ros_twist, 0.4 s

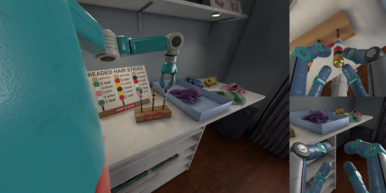R 319 -28 141, 85 53 -1, 38 -61 -70, 30, tips 0 -22 123, 22 0 123, 0 21 123, -22 0 123. L 493 441 204, -1 3 -100, 100 -6 -1, 28, tips 0 18 122, 22 0 123, 0 -23 123, -18 0 122. Base. Head 58 28. Camera 124 77 404, 47 75 -47, 85 -53 0

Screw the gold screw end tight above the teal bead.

right_twist: {linear: {x: 0.000, y: 0.000, z: 0.000}, angular: {x: 0.00, y: 0.00, z: 0.00}}
right_gripper: {position: 0.029}
right_thumb: {thumb_x: 0.000, thumb_y: 0.000, thumb_z: 0.000}
right_index: {index_x: 0.000, index_y: 0.000, index_z: 0.000}
right_middle: {middle_x: 0.000, middle_y: 0.000, middle_z: 0.000}
right_ring: {ring_x: 0.000, ring_y: 0.000, ring_z: 0.000}
left_twist: {linear: {x: 0.023, y: -0.108, z: 0.109}, angular: {x: -0.01, y: -0.02, z: 0.26}}
left_gripper: {position: 0.026}
left_thumb: {thumb_x: 0.000, thumb_y: 0.004, thumb_z: 0.002}
left_index: {index_x: 0.000, index_y: 0.000, index_z: 0.000}
left_middle: {middle_x: 0.000, middle_y: 0.003, middle_z: 0.000}
left_ring: {ring_x: 0.000, ring_y: 0.000, ring_z: 0.000}
cmd_vel: {linear: {x: 0.000, y: 0.000}, angular: {z: 0.000}}
head: {pan: 0.00, tilt: 0.00}
